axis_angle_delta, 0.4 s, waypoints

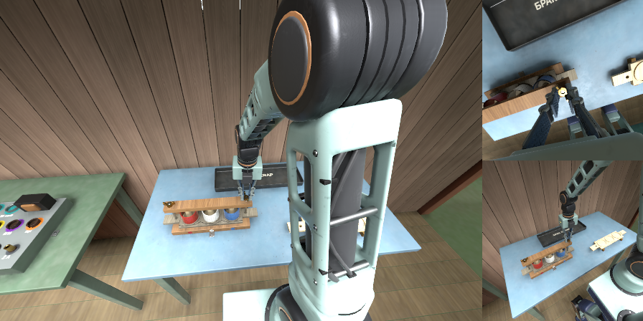R 409 75 164, 0 0 -100, -9 -100 0, 18. Base. Camera 3 128 717, 74 -6 -67, -8 -100 0

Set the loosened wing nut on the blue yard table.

position: 0.0 0.0 0.0; rotation: 0.00 0.00 1.00 41.1; gripper: 0.0
base: 0.0 0.0 0.0
